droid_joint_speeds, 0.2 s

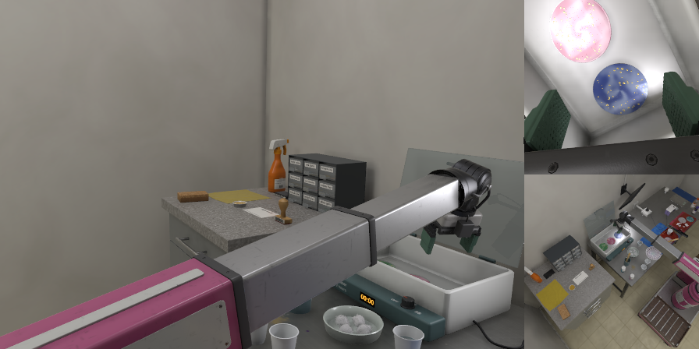R joints 83 99 246 254 17 -90 120, 117 -1043 915, 31 -12 -94, -37 -93 0, 94. Camera -512 -153 1247, 85 -50 -17, -51 -86 1

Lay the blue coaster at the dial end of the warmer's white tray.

[0.01, 0.19, -0.033, -0.033, 0.00, -0.18, 0.05, 0.00]
